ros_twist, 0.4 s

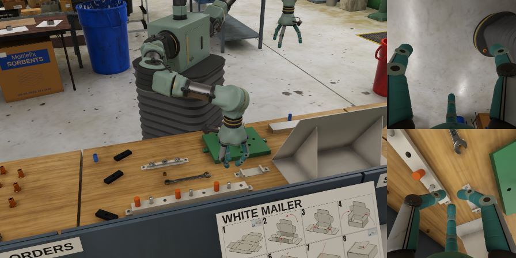R 521 -465 95, -1 1 -100, 23 97 0, 25, tips 0 -21 146, 18 10 146, -18 10 147. L 375 476 235, 0 0 -100, 0 -100 0, 142, tips 0 82 147, 71 -41 147, -71 -41 147. Base. Camera 916 -1309 788, -46 72 -52, 85 52 -3

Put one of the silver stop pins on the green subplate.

right_twist: {linear: {x: 0.028, y: -0.075, z: -0.025}, angular: {x: 0.00, y: 0.01, z: -0.02}}
right_gripper: {position: 0.025}
right_thumb: {thumb_x: 0.000, thumb_y: 0.000, thumb_z: 0.000}
right_index: {index_x: 0.000, index_y: 0.000, index_z: 0.000}
right_middle: {middle_x: 0.000, middle_y: 0.000, middle_z: 0.000}
left_twist: {linear: {x: 0.000, y: -0.001, z: 0.000}, angular: {x: 0.00, y: 0.00, z: 0.00}}
left_gripper: {position: 0.142}
left_thumb: {thumb_x: 0.000, thumb_y: 0.000, thumb_z: 0.000}
left_index: {index_x: 0.000, index_y: 0.000, index_z: 0.000}
left_middle: {middle_x: 0.000, middle_y: 0.000, middle_z: 0.000}
cmd_vel: {linear: {x: 0.000, y: 0.000}, angular: {z: 0.000}}
